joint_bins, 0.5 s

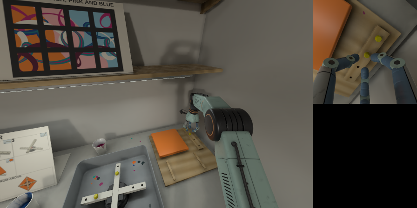R joints 24 37 60 5 71 65, 560 -249 83, 2 0 -100, 0 -100 0, 29, tips 0 -22 147, 20 11 147, -20 11 146. Torso joints 154. Base. Camera 70 180 613, 84 -28 -47, -32 -95 0

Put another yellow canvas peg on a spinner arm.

129 138 118 127 133 128 53 128 128 128 128 128 128 128 128 128 128 128 128 128
